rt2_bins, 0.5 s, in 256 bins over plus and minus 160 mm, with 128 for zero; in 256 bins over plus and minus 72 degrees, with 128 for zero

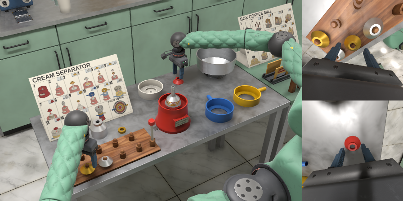R 992 -108 51, 0 0 -100, 100 5 0, 50. L 613 561 69, 0 0 -100, -78 -63 0, 70. Base. Camera -319 736 1046, 71 -36 -60, -48 -88 -3

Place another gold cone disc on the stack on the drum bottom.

0 128 128 128 128 128 128 138 129 127 102 128 127 128 92 128 128 128
